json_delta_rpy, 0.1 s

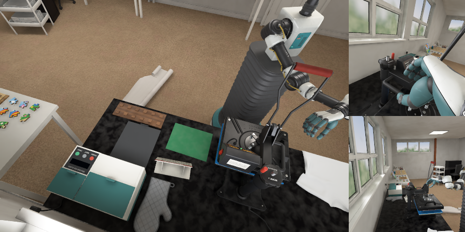R 661 -265 441, 46 -48 -75, -18 -88 44, 45, tips 15 17 124, 21 77 125, 4 77 125, -12 78 122, -28 80 109. Base. Camera 904 -985 1124, -54 15 -83, 20 98 4

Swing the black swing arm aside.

{"arm": {"position": {"x": -0.2, "y": -0.6, "z": 0.0}}, "base": {"forward": 17.6, "left": -9.1, "turn_left": 0.0}}
